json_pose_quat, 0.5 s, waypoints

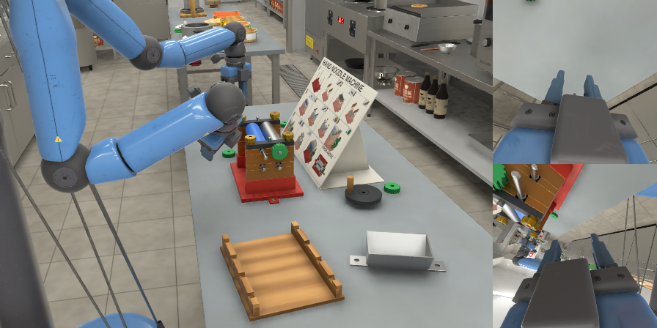R 381 -111 158, 12 72 -68, -80 -33 -50, 60. L 616 380 87, 0 0 -100, -95 -32 0, 40. Base. Camera 64 -1124 600, 32 85 -42, 93 -37 -4
{"right": {"position": [0.381, -0.111, 0.158], "rotation": [0.379, -0.806, 0.437, 0.129], "gripper": 0.060}, "left": {"position": [0.616, 0.380, 0.087], "rotation": [0.001, 0.812, -0.583, -0.001], "gripper": 0.040}, "base": [0.000, 0.000, 0.000]}

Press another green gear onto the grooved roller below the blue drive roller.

{"right": {"position": [0.371, 0.000, 0.138], "rotation": [0.172, -0.865, 0.465, 0.071]}, "left": {"position": [0.616, 0.380, 0.088], "rotation": [0.001, 0.810, -0.587, 0.000]}, "base": [0.000, 0.000, -0.001]}
